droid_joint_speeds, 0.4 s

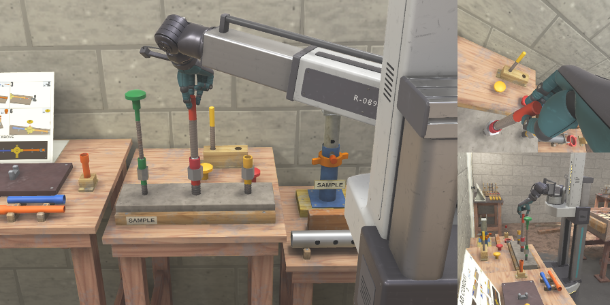R joints -60 98 194 -36 -91 79, 495 551 1088, -1 0 -100, 93 -38 -1, 16, tips 15 31 122, 23 61 123, 6 62 122, -8 29 70, -17 31 62. Torso joints 695. Base. Camera -830 449 1566, 90 1 -43, 0 -100 -2

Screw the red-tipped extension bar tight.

[-0.01, -0.02, 0.093, -0.01, -0.50, 0.71, 0.82, -0.005, -0.012, 0.003, 0.002, 0.009, 0.001, 0.000, 0.003, 0.001, 0.000, -0.002, 0.000, -0.001, 0.000, -0.008, 0.000, 0.000, 0.000, 0.000]
